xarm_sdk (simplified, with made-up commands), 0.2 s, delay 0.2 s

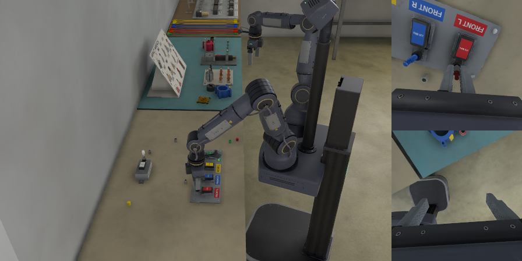R 377 -389 246, 0 0 -100, 0 -100 0, 110. L 325 464 47, 0 0 -100, -56 83 0, 12. Base. Camera -231 1576 1177, 37 -74 -57, -90 -43 -3
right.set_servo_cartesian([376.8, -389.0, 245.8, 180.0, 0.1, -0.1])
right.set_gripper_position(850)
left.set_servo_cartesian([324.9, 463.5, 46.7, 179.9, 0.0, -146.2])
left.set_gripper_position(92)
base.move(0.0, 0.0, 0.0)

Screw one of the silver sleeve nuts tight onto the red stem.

right.set_servo_cartesian([377.0, -388.5, 245.9, 179.9, 0.0, -0.1])
left.set_servo_cartesian([324.4, 464.0, 44.2, 180.0, 0.4, -145.7])
left.set_gripper_position(208)
